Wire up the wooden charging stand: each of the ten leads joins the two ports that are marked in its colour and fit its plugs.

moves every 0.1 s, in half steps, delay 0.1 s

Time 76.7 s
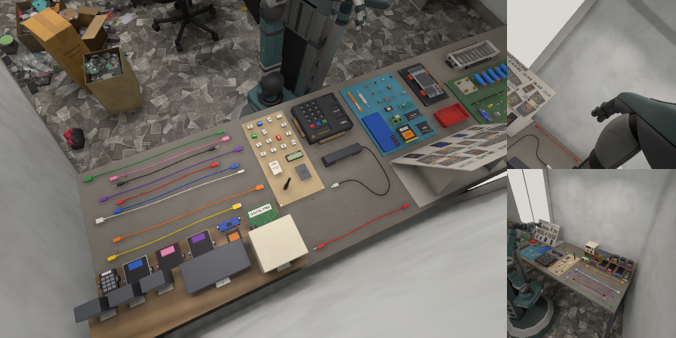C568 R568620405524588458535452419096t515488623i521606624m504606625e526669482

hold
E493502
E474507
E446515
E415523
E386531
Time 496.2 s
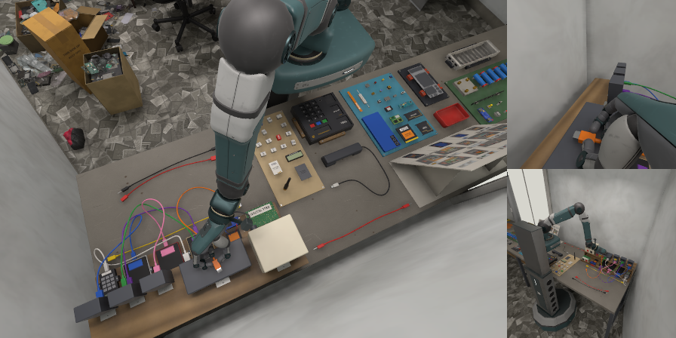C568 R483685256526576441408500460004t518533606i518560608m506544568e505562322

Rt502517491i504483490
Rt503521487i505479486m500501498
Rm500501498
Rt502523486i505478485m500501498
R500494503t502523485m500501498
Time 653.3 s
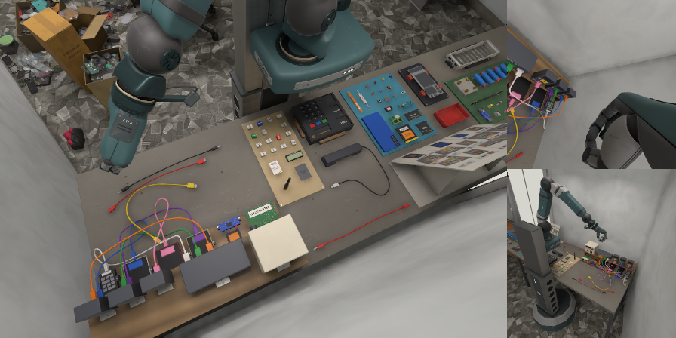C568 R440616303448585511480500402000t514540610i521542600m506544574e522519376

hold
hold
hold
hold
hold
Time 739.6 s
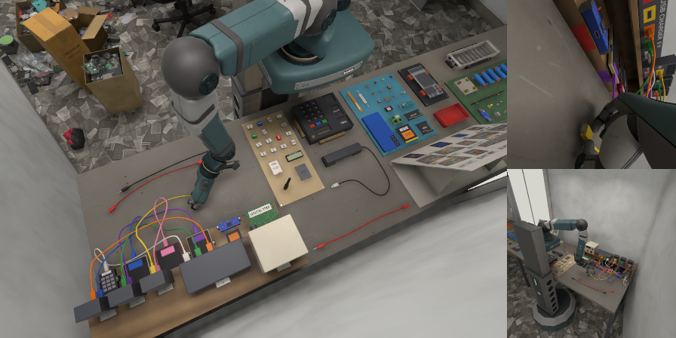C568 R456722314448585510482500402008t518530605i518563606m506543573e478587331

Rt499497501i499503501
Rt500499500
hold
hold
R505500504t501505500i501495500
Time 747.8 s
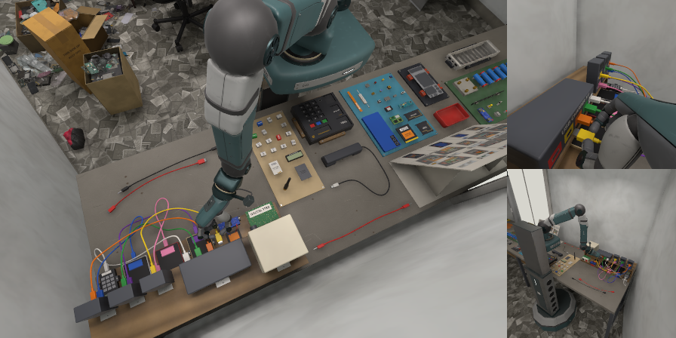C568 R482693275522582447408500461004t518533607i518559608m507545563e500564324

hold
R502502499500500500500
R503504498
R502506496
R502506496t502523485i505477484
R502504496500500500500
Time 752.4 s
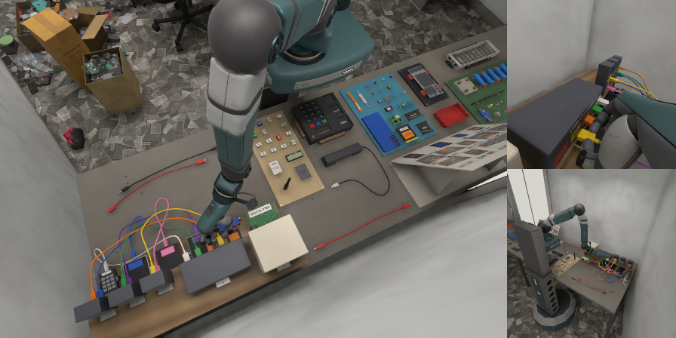C568 R484693273522586453412497453004t518533607i518559609m507545563e502563323

R506506491
R506506491502498499500
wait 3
R506504491
R504504489502500499500
R504504489502500496500
R507504490
R508504494
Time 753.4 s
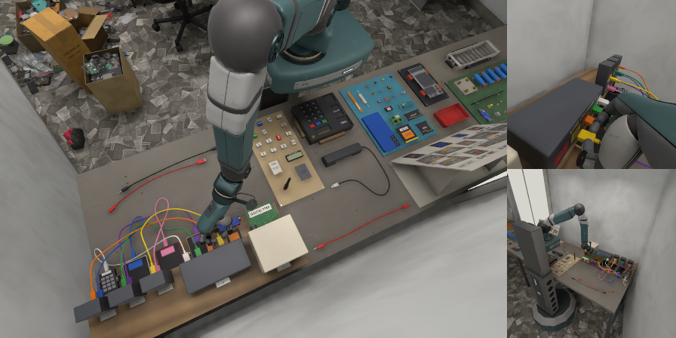C568 R484693272523586454412498453004t517533607i518559609m507545563e502563323

R506506495
R505506494
hold
hold
R504506495
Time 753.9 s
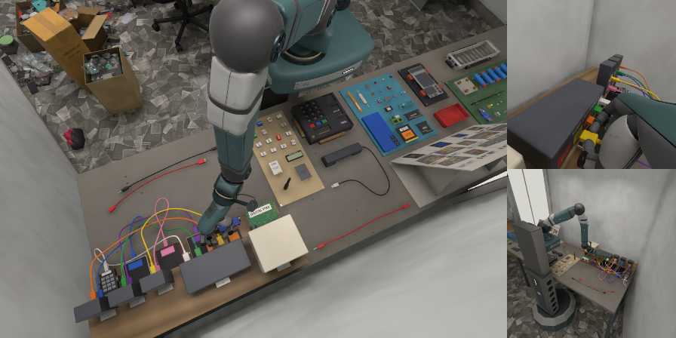C568 R484693272523586454412498453004t517533607i518559609m507545563e502563323

hold
hold
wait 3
R502502499
R501498504500500500500
R498490511500502500500
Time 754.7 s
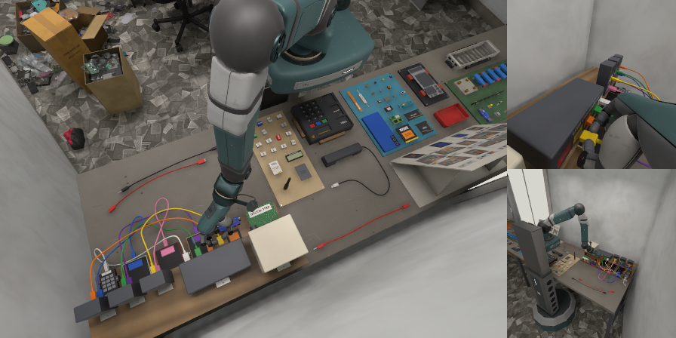C568 R484693272523586454412498453004t517533607i518559609m507545563e502562324

R498482517
R498468514499504498500
R500460507495506496500
R508460487494504495500
R516468468492500496500
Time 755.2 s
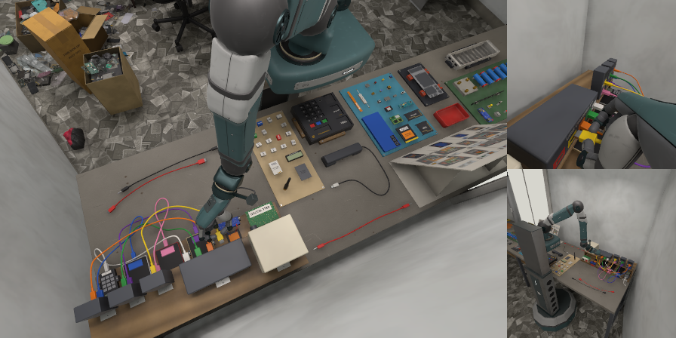C568 R484685275522584451410499457004t518533607i518559609m507545563e504555328

R521482454492498496500
R522494449491498494500
R521504454494498495500
R516510465494498495500
R510516477495500496500
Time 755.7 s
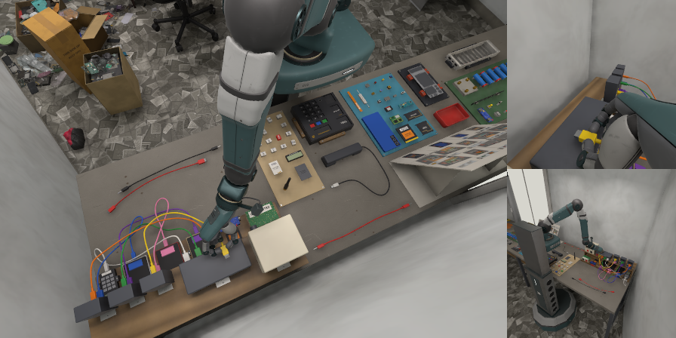C568 R489682263527580446411500455004t518533607i518559609m507545563e508557324

R504518489496502498500
R502512496
hold
R500500500500500500500
hold
R500500500
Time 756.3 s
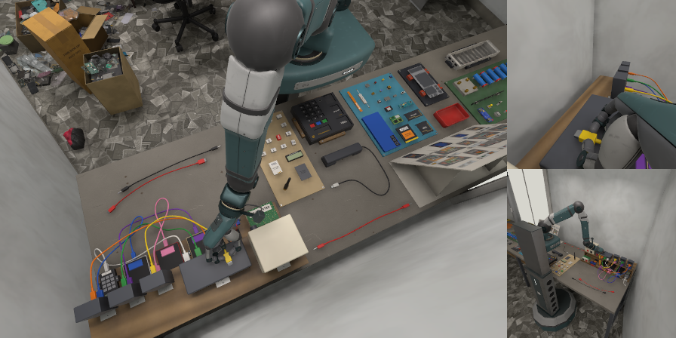C568 R490685260528578444410500456004t518533607i518559609m507545563e508560322

hold
hold
hold
hold
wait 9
Rt504523485i506477482
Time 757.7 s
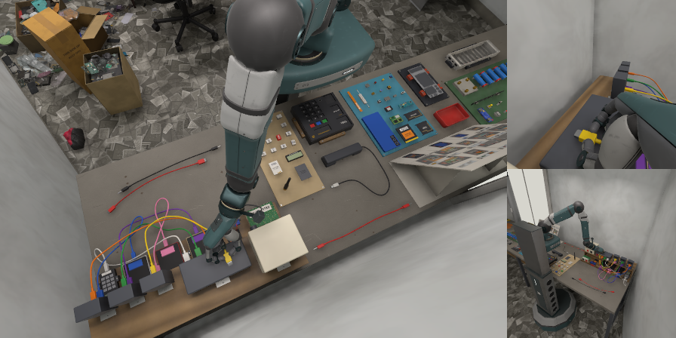C568 R490685260528578444410500456004t518533607i518559609m507545563e508560322

hold
hold
hold
hold
hold
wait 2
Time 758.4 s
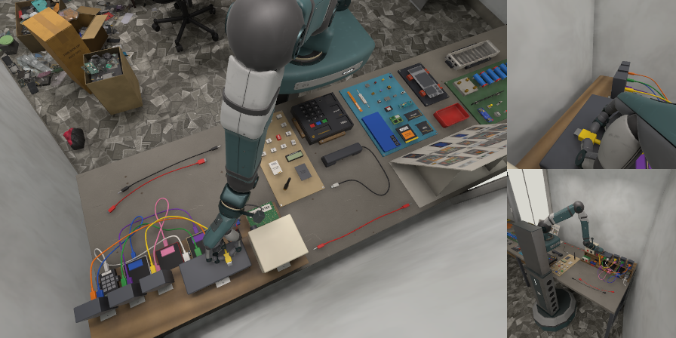C568 R490685260528578444410500456004t519533607i518559609m507545563e508560322

hold
Rt501514493i503486492
Rt500501499i500498499
Rt500498500i500502500
Rt500496501i499504500
Rt500496501
Rt500497500i500502500
Rt500501499i500502499m500499503
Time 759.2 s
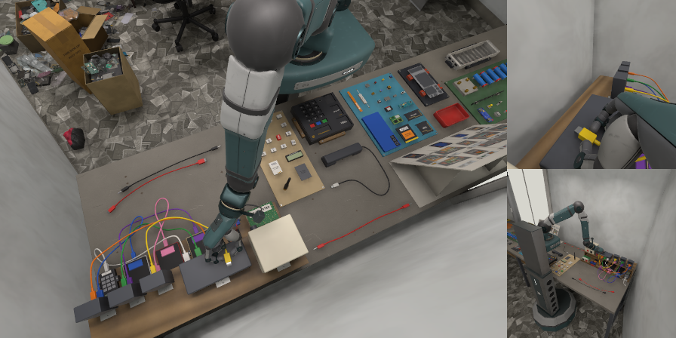C568 R490685260528578444410500456010t519529608i518562609m507545563e508560322

Rt499502499i500501499m500499507
Rm500498508
Rm500499507
Rt499501499m500500505
R500496503
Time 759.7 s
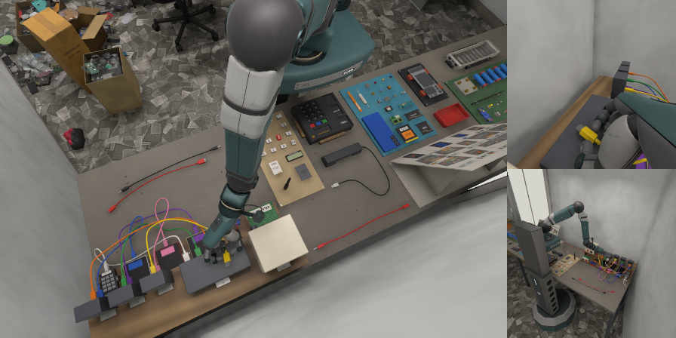C568 R490685260528578444410500456008t518530607i518564608m507543571e508560322

hold
hold
hold
R500498500500508490500
R500496500502516479500
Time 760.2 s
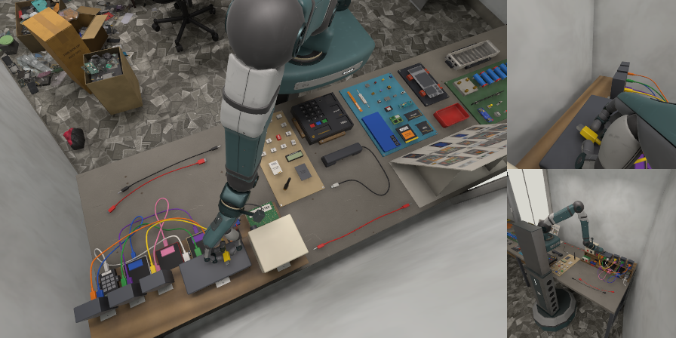C568 R490685261528578444410501457008t518531606i518564608m507543573e508559323

R497496500502520473500
R497496500502522473500
R498496501504524472500
R500496500504524472500
R500496500503522478500i500499499
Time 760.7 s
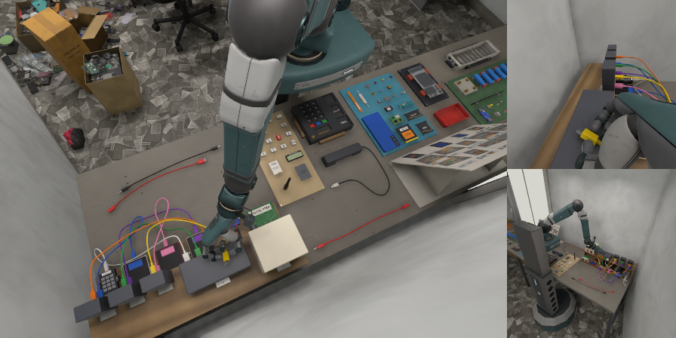C568 R490683260535571439406525476008t518531606i518564608m507543573e509556324

R498498501501518482500m500500501
R498500501502510489500
hold
R500500500
hold
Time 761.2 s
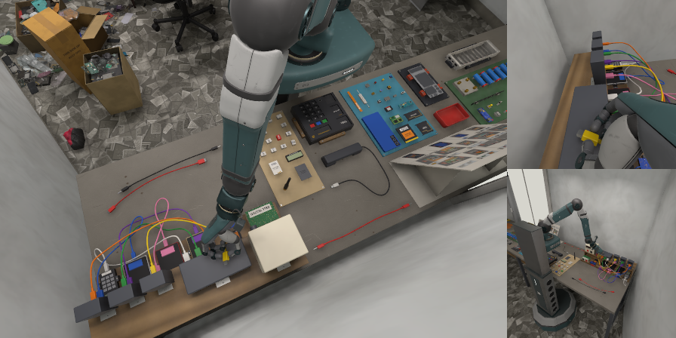C568 R490683260536568436408536486007t518531606i518563608m507543574e509555325

Rm499501501
R500500500502500499500
R501500502506502495500
R500498503511504492500
hold
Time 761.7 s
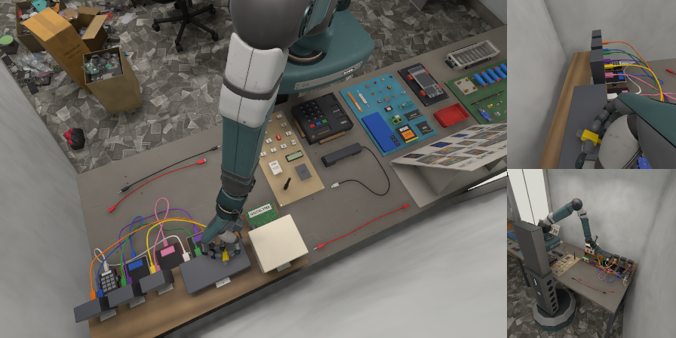C568 R490683261537569438409539488007t518531606i518563607m506543575e509554326

hold
hold
hold
Rt500505500i501495500
hold
